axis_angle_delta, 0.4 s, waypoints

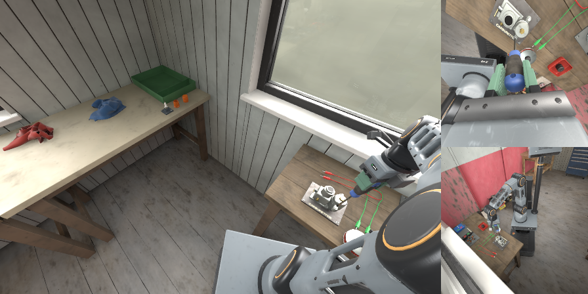R 337 -191 1046, 1 0 -100, 30 -95 0, 31. Base. Head 12 49. Camera 16 183 1476, 64 14 -75, 21 -98 0

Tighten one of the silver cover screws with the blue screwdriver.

position: -0.2 0.3 0.0; rotation: 0.00 0.00 1.00 54.7; gripper: 2.2
base: 0.0 0.0 0.0
